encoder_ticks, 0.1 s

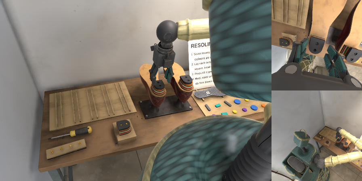R joints 119 55 66 123 -76 -82 -107, 605 -215 245, 0 0 -100, -15 -99 0, 62. Torso joints 640. Base. Camera 2 204 822, 66 -32 -67, -41 -91 3
3407,2670,2800,3448,1188,1117,826,62,640,0,0,2048

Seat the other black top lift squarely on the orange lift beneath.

3414,2703,2803,3450,1190,1097,799,62,640,0,0,2048
